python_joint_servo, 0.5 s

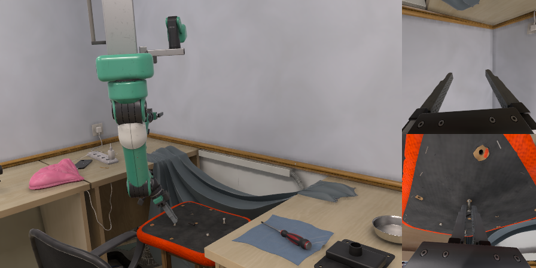R joints -81 8 79 151 88 -82, 162 85 663, 47 -9 -88, 26 96 5, 12. L joints 70 8 128 0 -51 0, 172 674 1050, 34 94 -7, -94 34 0, 80. Torso joints 220. Base. Camera -53 -1433 1399, 22 95 -22, 97 -24 -5
right.servo_j([-1.416, 0.142, 1.383, 2.642, 1.543, -1.430])
right.gripper.move(0.012)
left.servo_j([1.222, 0.141, 2.237, 0.001, -0.882, 0.003])
left.gripper.move(0.080)
torso.move(0.220)
base.move(0.000, 0.000, 0.000)

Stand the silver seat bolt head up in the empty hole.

right.servo_j([-1.596, 0.225, 1.099, 2.415, 1.539, -1.168])
right.gripper.move(0.008)
left.servo_j([1.223, 0.141, 2.237, 0.001, -0.882, 0.002])
